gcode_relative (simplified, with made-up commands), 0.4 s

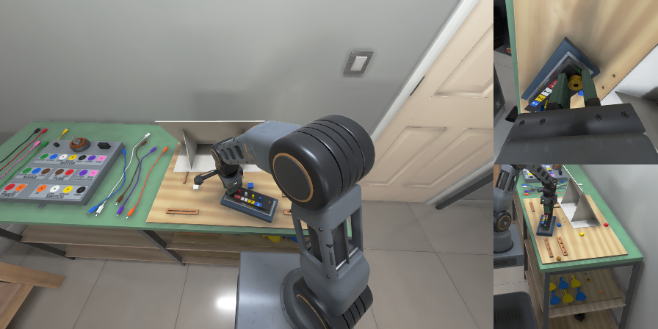R 385 245 84, 0 0 -100, 84 55 0, 22. Base. Head 2 50. Camera 17 170 661, 64 2 -77, 4 -100 0

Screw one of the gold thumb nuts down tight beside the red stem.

G91 G1 X0.4 Y0.2 Z-0.1 A0.3 B0.0 C-45.0 S0.0
